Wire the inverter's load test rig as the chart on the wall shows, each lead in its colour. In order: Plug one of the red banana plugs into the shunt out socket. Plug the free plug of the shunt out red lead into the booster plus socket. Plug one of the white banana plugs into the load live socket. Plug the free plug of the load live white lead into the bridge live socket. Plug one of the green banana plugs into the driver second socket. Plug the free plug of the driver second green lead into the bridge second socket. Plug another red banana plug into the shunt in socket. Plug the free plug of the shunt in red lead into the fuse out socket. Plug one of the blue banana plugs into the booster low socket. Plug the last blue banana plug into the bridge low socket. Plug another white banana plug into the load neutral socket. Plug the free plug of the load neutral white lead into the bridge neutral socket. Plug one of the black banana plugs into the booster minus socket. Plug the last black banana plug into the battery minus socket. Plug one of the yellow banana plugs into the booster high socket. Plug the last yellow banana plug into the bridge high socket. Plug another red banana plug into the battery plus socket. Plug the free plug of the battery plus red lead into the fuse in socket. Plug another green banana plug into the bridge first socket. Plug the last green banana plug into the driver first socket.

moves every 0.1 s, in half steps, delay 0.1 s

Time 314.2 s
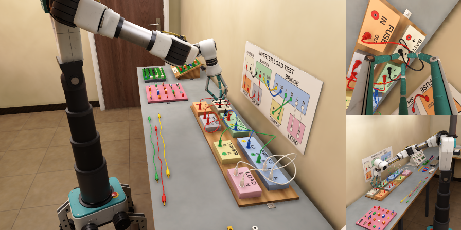C529 R566649578527596505594472518027t500480699i518510700m483510699e505561495

R497466500
hold
R497492500
hold
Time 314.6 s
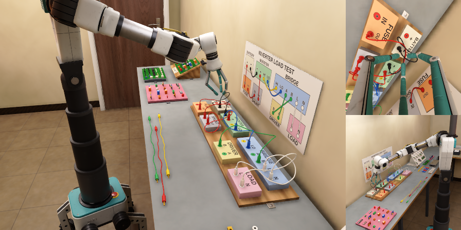C529 R566641578527596504594473518027t500480699i517510700m483510699e506558493

hold
hold
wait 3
R492474501
R483448499
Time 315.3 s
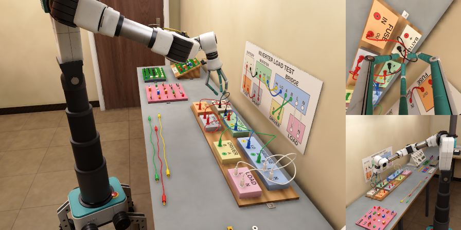C529 R566641578527596504595473518027t500480699i517510700m483510699e506558493

R458420494502498501500
R426408485503494503500e514472439
R389420477508484509500e511480412
R359444469511474512500e503490393
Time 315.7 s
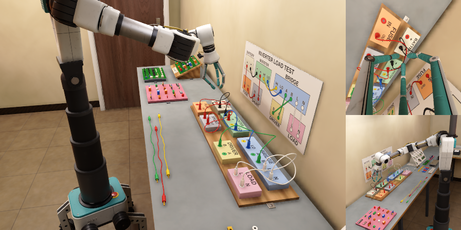C529 R560630577526596506594473519027t500480699i517510700m483510699e508555488

R339472465514466517500e494504388
R329494462514464517500e486514392
R329514464514464517500e478522401
R331536466513466516500e472530412
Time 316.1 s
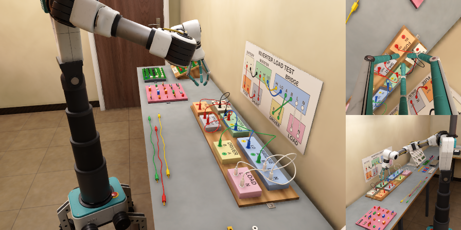C529 R536625573518597517592478533027t500480699i517510700m483510699e508555472

R338558469513470516500e468538423
R345580470511472515500e463546432
R356598473510474513500e459552443
R366610474508476512500e456554450
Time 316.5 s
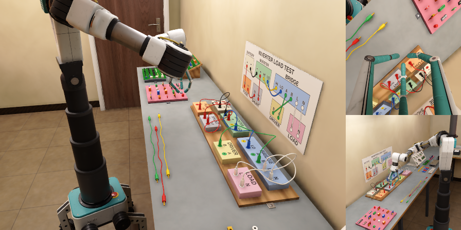C529 R510635568507596525587482546027t500480699i517510700m483510699e503560460

R383610478508480509500e457554461
R399606481506484508500e459550468
R421590486506488505500
R436576489505492504500
